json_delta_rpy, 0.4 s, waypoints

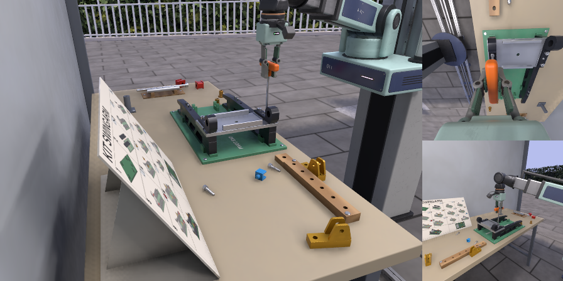R 565 185 1027, 0 -2 -100, 100 0 0, 16. Base. Camera 1010 989 1237, -28 -86 -43, -95 32 -3

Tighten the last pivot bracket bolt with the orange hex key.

{"arm": {"position": {"x": -3.3, "y": -1.9, "z": -0.2}, "rotation": {"roll": 0.0, "pitch": 0.0, "yaw": 53.1}, "grip": 0.00}, "base": {"forward": 0.0, "left": -0.1, "turn_left": 0.0}}
